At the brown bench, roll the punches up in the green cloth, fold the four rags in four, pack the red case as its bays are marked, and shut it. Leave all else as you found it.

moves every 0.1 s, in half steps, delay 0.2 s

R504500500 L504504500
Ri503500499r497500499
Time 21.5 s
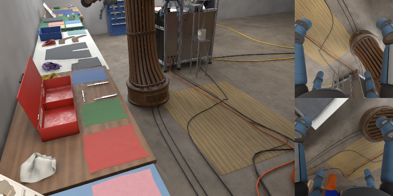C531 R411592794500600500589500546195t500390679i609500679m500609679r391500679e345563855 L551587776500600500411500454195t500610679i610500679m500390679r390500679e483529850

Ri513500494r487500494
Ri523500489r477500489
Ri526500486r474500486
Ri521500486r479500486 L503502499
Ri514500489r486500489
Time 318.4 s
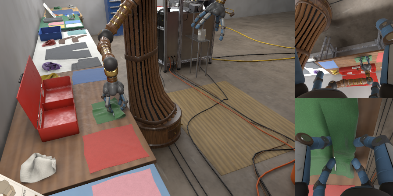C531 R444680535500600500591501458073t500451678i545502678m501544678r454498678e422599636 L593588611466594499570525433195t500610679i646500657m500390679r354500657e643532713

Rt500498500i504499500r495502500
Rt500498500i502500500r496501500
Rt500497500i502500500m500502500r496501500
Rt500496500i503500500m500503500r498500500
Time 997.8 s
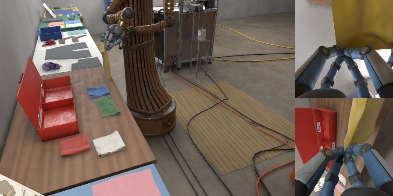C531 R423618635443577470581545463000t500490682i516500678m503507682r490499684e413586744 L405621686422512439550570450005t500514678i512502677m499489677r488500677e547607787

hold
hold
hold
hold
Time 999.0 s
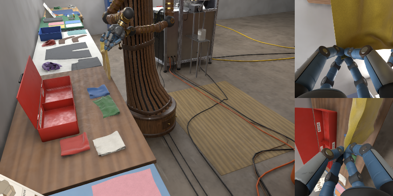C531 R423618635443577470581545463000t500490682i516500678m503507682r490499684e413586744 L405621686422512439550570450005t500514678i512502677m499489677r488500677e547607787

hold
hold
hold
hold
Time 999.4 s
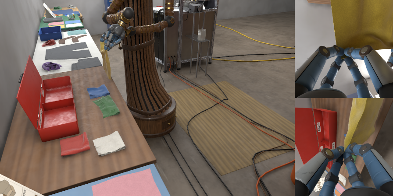C531 R423618635443577470581545463000t500490682i516500678m503507682r490499684e413586744 L405621686422512439550570450005t500514678i512502677m499489677r488500677e547607787

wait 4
R501492503 L503492503
R501484503 L503486503499500502500
R502480501 L502484501497500503500
R502482501 L502486501
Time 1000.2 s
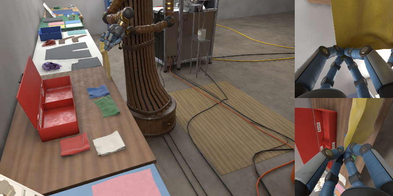C531 R423618635443577470581545463000t500490682i516500678m503507682r490499684e413586744 L405620686422512439550570450005t500514678i512502677m499489677r488500677e547607787

R501482503 L501486503499500504500
R501484503 L501486503499500504500
R501490503 L500490504
hold
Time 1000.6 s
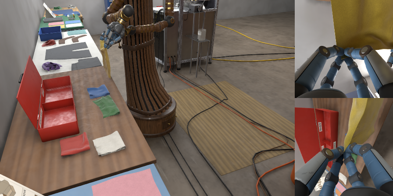C531 R423614635443577470581545463000t500490682i516500678m503507682r490499684e413586743 L405617686422509438549571449005t500514678i512502677m499489677r488500677e547607787

hold
hold
hold
hold
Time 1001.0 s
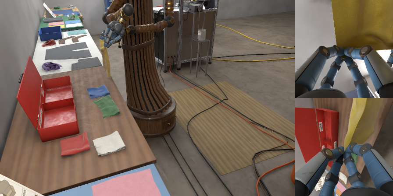C531 R423613635443577470581545463000t500490682i516500678m503507682r490499684e413586743 L405616686422509438548571448005t500514678i512502677m499489677r488500677e547607788

hold
R496514500 L496512499501500498500
R491532496 L489528496502500494500
R487538495 L482534496504500495500
R482536496 L481532495504500495500
R469530491 L469528491505500493500
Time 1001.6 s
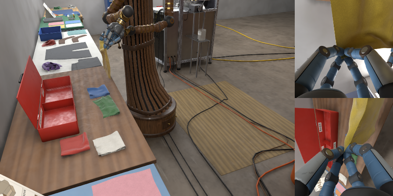C531 R422616635443577470581545463000t500490682i516500678m503507682r490499684e413586744 L404619686422511439550570449005t500514678i512502677m499489677r488500677e546606786

R456526486500498500500 L459524485507500492500i492498496m501508496r508500496e468480449
R449522483 L449520483507500492500e461476445
R449522483 L449520481505500493500t500493496i490498494m501510494r510500494e454476451
R456524486 L456524488505500493500t500492496i488498493m501512493r512500493
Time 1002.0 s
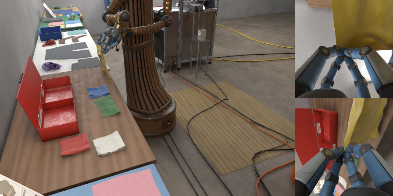C531 R415624632443577470581546463000t500490682i516500678m503507682r490499684e411584746 L397626683422516439553570451005t500514678i512502677m499489677r488500677e540604780

R464526489 L464526489505500493500t500491495i486498492m501514492r514500492
R467528490 L467528490505500493500t500490494i484498490m501516490r516500490
R468530488 L468528488505500493500t500489493i482498489m502518489r518500489
R468530488 L468528488505500493500
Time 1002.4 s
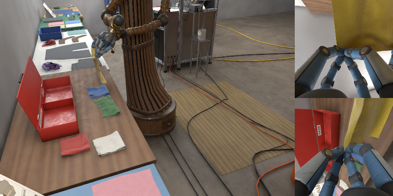C531 R405630628443577470581546463000t500490682i516500678m503507682r490499684e410583747 L386632679423522440556569454004t500513677i511502677m498489677r488500677e531600772

R468530488 L466528487505500493500
R471528491 L469528491505500493500
R475528493 L475528493504500495500
R477528493 L479526492503498497500
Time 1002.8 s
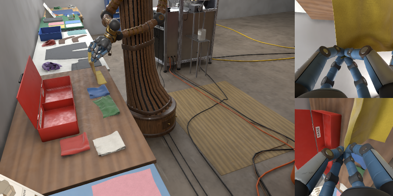C531 R398637625443577470581546463000t500490682i516500678m503507682r490499684e409582747 L379639677424528441559568456003t500513677i511503677m498490677r488500677e521595767

R479528494 L479528494503500497500
R479526492 L478526492504500495500
R479526492 L478526492t500490495i485497491m502515491r516500491
R483524494 L482524496503500497500t500489493i483497489m502517489r518500489
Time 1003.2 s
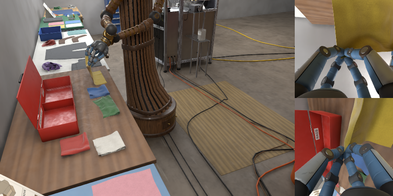C531 R392643623443577470581546463000t500490682i516500678m503507682r490499684e409582746 L373645675425531442561567458003t500513677i511503677m498490677r488500677e512592766

R489520496 L490522498504500495500
R493518497 L495518496t500489493m502518489
R494516498 L494514498503500497500t500493496i489497493m502512493r512500493
R498510499 L496510500t500497498i494497497m502507496r507500496
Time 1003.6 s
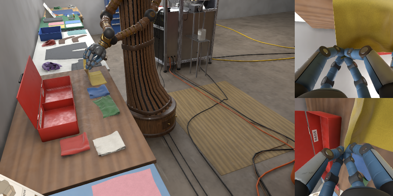C531 R387649622443577470581546463000t500490682i516500678m503507682r490499684e409583745 L369651673426535442563566460003t500513677i511503677m498489677r489500677e503587765

Lt500496498i493497496m502508496r508500496
Lt500496498i493497497m502507496r507500496
hold
hold
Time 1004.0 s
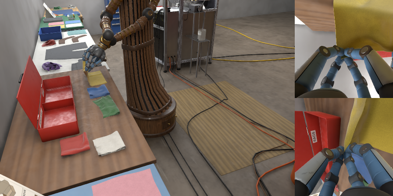C531 R386652621443577470581545463000t500490682i516500678m503507682r490499684e409583745 L367654672427537443564566461005t500513678i511502677m499489678r488500677e498585766

Li493498496
L506496502
R504498500 L506496500
L506496500
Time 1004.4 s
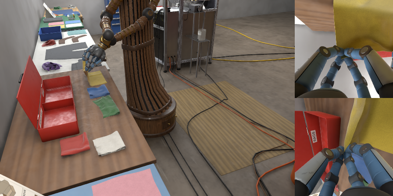C531 R386652621443577470581545463000t500490682i516500678m503507682r490499684e409583745 L367654672427537443564566461005t500513678i511502678m499488678r488499678e498585765

hold
hold
hold
hold
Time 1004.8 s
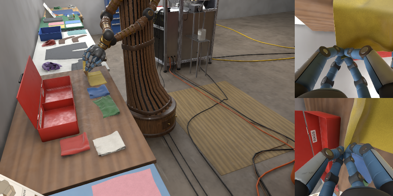C531 R386652621443577470581545463000t500490682i516500678m503507682r490499684e409583745 L368654672427537443564566461005t500513678i511502677m499488678r488499678e499585765

L504496501
R504500501 L506496502501500498500
R511506506 L511502506501500496500
R517514511 L516510508504500495500
R519516511 L519512511504500495500
R521518512 L521512512504500495500
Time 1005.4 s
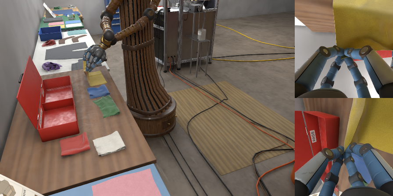C531 R388653622443577470581545463000t500490682i516500678m503507682r490499684e410583745 L368655673428539443565565461005t500513678i511502677m499488678r488499678e501585764

R524522515 L524520515504500495500
R528526517501500498500 L529524515504500495500
R530526516 L529524515504502495500
R531526514501500496500 L529524515504502495500
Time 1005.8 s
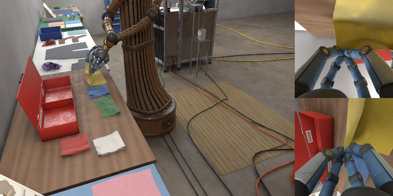C531 R392658625443577469581545463000t500490682i516500678m503507682r490499684e412584747 L373659676429543444568564463005t500513678i511502677m499488678r488499678e506587762

R525524514 L525522514504500495500
R521522512 L524520511505500493500
R521522512 L522518510504500495500
R523524513501500498500 L522518510504500495500
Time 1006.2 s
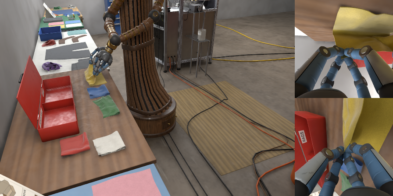C531 R398664628445578470582544464000t500490682i516500678m503507682r490499684e414586748 L379664679431548446570562465005t500513678i511502677m499488678r488499678e512589762

R524522511 L523522513506500496500
R524520511503500499500 L522518510504500495500r508501496
R522520510503500497500 L520518510504500495500
R518522509501500496500 L515518510
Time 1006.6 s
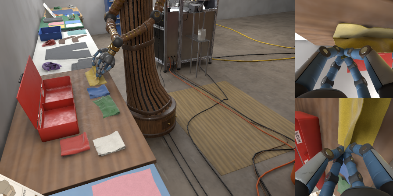C531 R402669630445578470582544464000t500490682i516500678m503507682r490499684e416587749 L383669681433552447573560467005t500513678i511502677m499488678r488499678e515590761

R516522508501500496500 L516520508503500497500
R515520510 L518520509504500495500
R517520511501500498500 L519518507
R516516508501500496500 L514516507501500496500
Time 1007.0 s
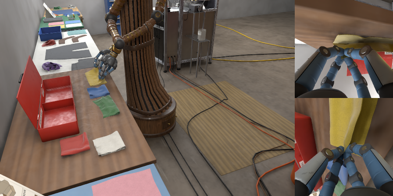C531 R406674632447580472583542464000t500490682i516500678m503507682r490499684e417588748 L387674683434555449574559469005t500513678i511502677m499488678r488499678e517591761

R509508504 L509510505
hold
L501500503
hold
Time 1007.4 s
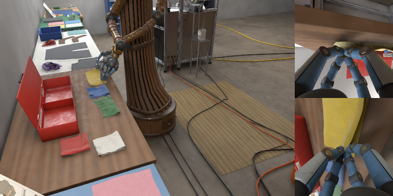C531 R408677633448581472584541465000t500490682i516500678m503507682r490499684e418589748 L389677684436557449576558469005t500513678i511502677m499488678r488499678e519591761

hold
hold
R501498503 L501498503
hold
L499500502
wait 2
R500498500 L502496501
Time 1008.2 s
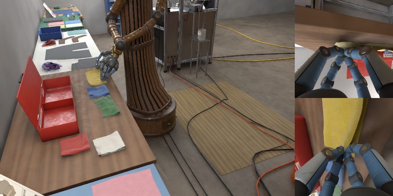C531 R408677633449581472584541465000t500490682i516500678m503507682r490499684e418589748 L389677684436557449576558469005t500513678i511502677m499488678r488499678e518591761

R498498499499500502500t500518489i482500490m497475486r527501484 L502494501r507501496
R498498499t500505495i490500495m497490493r512501492 L502494501t500498499i496498498m501505498r505501498
R500496500t500503496i492500499m497502498r504501494 L500496500t500502500i502498500m501499500r499501500
R498496499t500495499i499500501m497508497r493501498 L500496500t500505501i507498501m501494501r494501501
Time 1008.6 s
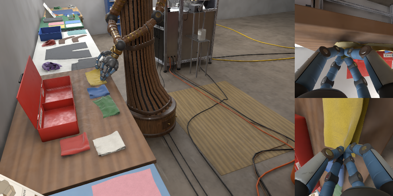C531 R408677633448581472584542465000t500490682i516500678m503507682r490499684e418589748 L388677684436557449576558469005t500513678i511502677m499488678r488499678e518591761

Rt500500498i495500500m496508499r499501496 L500494500t500503501i505498501r495500501
R498498499t500494498i500500499m497509495r496501494 Lt500506501i509499501m501491501r492500501
R498496499t500498498i498500499m499504497r500500496 L502494501t500503500i504500500m501496500r496500500
Rt500492498i505500499m500505499r495500499 L502494501t500506500i507500500m500493500r493500500
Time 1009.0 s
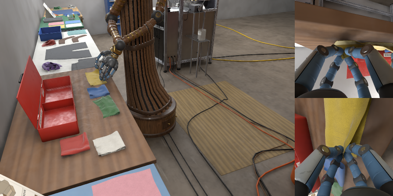C531 R407677632448581472584542465006t500487680i515500680m501513680r485500681e418589748 L388676683436557449576558469013t500517679i516500678m499484679r484500679e518591761

R500496500t500496501 L500496500t500502500i502500500m500498500r498500500
R498498499t500492501i510500500m501508502r491500502 L500496500t500506500i507500500m500493500r493500500
R498498499t500496501i506500500m501505501r495500501 L500494500t500503500i503500500m500497500r497500500
R498498499t500492500i510500500m500508500r491500500 L500494500t500507500i507500500m500493500r493500500
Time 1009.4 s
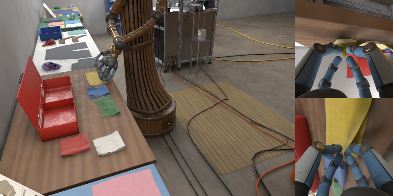C531 R407676632448581472584542465019t500480678i517500678m499519678r482500678e418588748 L388675683436557449576558469026t500523679i523500678m500477679r477500679e518590760

R501496498t500498500i504500500m500503500r497500500 L502494501t500503500i503500500m500497500r497500500
R509496504t500494500i507500500m500506500r493500500 L511496506t500504500i505500500m500495500r495500500
R521496508t500497500i504500500r497500500 L519498511i503500501
R526496510t500496500i504500500m500505500r496500500 L523498513t500503500i503500500m500497500r497500500
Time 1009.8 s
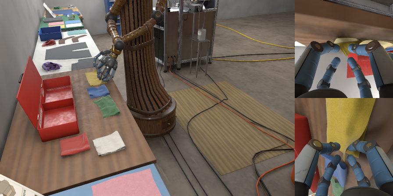C531 R406676632448581472584542465032t500474679i525500678m500525678r475500678e418588748 L388675683436557449576558469036t500528679i528500678m500473679r472500679e519590760

R526496510t500497500i503500500r497500500 L522496515t500503500i503500500m500497500r497500500
R524496509 L523496513t500502500i502500500
R524498509t500498500i502500500m500502500r498500500 L523498513t500502500i502500500m500498500
R524498509 L521500512t500501500
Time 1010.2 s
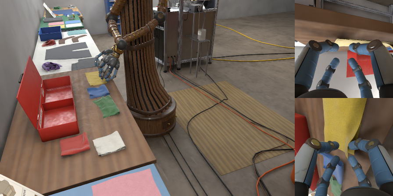C531 R411675633448581472584542465042t500469679i531500678m500531678r470500678e419589749 L392674686436557449576558469044t500532679i532500678m500468679r468500679e524593762

R524494509501500498500t500497500i504500500m500504500r496500500 L523496513t500503500i503500500m500497500r497500500
R524484511502502494500t500496500i505500500m500504500r495500500 L541488522503500499500t500504500i504500500m500496500r496500500
R522472510505504491500i503500500r496500500 L562478529t500503500e563532547
R522466510506506489500t500494500i506500500m500506500r494500500 L570472530503500497500t500505500i506500500m500494500r494500500e562542574
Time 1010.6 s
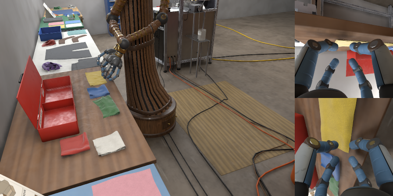C531 R416675635448581472584541465047t500467679i533500678m500533678r467500678e420589749 L396674688436557449576558469048t500534679i534500678m500466679r466500679e530596765

R522468510506504489500 L565474531e545538581
R512480507 L541482517e523522551
R503492503501502498500 Le504506517
hold
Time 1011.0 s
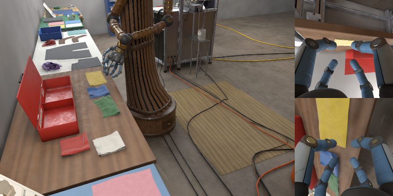C531 R421669637454585477586536464059t500460679i539500678m500539678r461500678e420589750 L410669694437560451577557471060t500540679i540500678m500460678r460500679e543604779

hold
hold
R502498501
hold
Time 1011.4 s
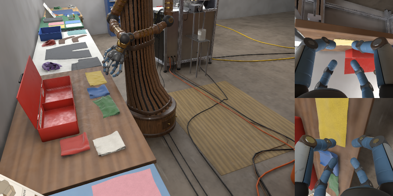C531 R421668637454586477586536463062t500459679i540500678m500540678r460500678e420589750 L411668695437560451577557471062t500541679i541500678m500459679r459500679e544605781

L503498503
hold
hold
hold
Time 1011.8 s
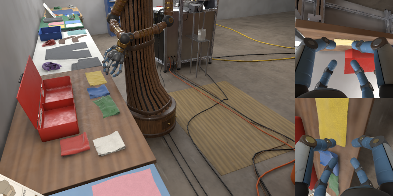C531 R421668637454586477586536463062t500459679i541500678m500540678r460500678e420589750 L412668695437560450577557471062t500541679i541500678m500459679r459500679e544605781

R511484506501502496500t500496500i504500500m500504500r496500500 L529490513501500498500t500504500i504500500m500496500r496500500e507514545
R515472510505502491500t500497500m500503500r497500500 L557478525503500497500t500503500i502500500m500498500r497500500e509528597
R501472513510492491500t500494500i507500500m500507500r493500500 L562470529503500497500t500505500i505500500m500495500r495500500e495528611
R481478510514480492500t500498500i503500500m500503500r497500500 L554468527504498495500t500502500i502500500m500498500r498500500e472520609
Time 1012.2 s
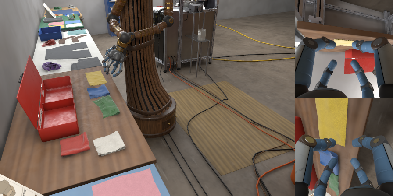C531 R422666638456587479586534463065t500457679i542500678m500542678r458500678e420589750 L416667696438561451577556471066t500543679i543500678m500457679r457500679e545606786

R467482507516474491500t500494500i506500500m500507500r493500500 L549468523505498493500t500504500i505500500m500495500r496500500
R466484506516472491500t500497500i503500500m500503500r497500500 L547470522505498493500t500502500i503500500m500497500
R467482507516472491500t500493500i507500500m500507500r493500500 L550470521505496493500t500505500i505500500m500495500r495500500
R469480508514472490500t500497500i503500500m500503500r497500500 L552468521505496493500t500502500i502500500m500498500r497500500
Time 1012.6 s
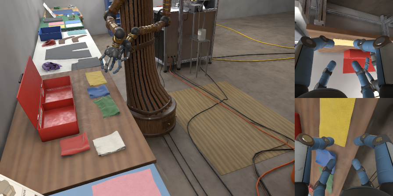C531 R418662640464592482593532480077t500452679i548500678m500548679r452500679e414585751 L428660702440565453580554473074t500547679i547500679m500453679r453500679e540611811

R472480507514472490500t500494500i507500500m500507500r493500500 L554468522505498493500t500504500i504500500m500496500r496500500
R472482507516472491500t500498500i503500500m500503500r497500500 L556470523505498493500
R472482507516474491500t500493500i507500500m500507500r493500500e467470490 L554470522505498493500t500504500i505500500m500495500r496500500e490494539
R470482506515474493500t500495500e486486497 L552470520505498493500t500502500i502500500m500498500r498500500e508498524
